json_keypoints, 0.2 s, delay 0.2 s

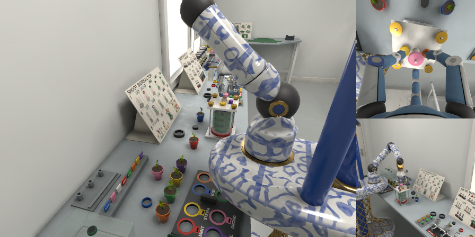R 288 -311 235, 0 0 -100, -21 -98 0, 49, tips 0 -32 146, 28 17 146, -28 17 146. Base. Camera 60 607 602, 40 -78 -48, -89 -45 -2
{"arm": {"points": [287.8, -310.6, 354.5, 295.5, -276.7, 234.6, 280.9, -344.4, 234.5], "thumb": [0.0, -32.4, 146.3], "index": [28.2, 16.6, 146.1], "middle": [-28.2, 16.7, 146.3]}, "base": [0.0, 0.0, 0.000]}

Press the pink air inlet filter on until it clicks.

{"arm": {"points": [272.5, -289.0, 442.3, 280.6, -248.9, 322.6, 263.7, -327.5, 322.1], "thumb": [0.0, -38.4, 146.3], "index": [33.2, 18.6, 146.1], "middle": [-33.2, 18.7, 146.3]}, "base": [0.0, -0.1, 0.000]}
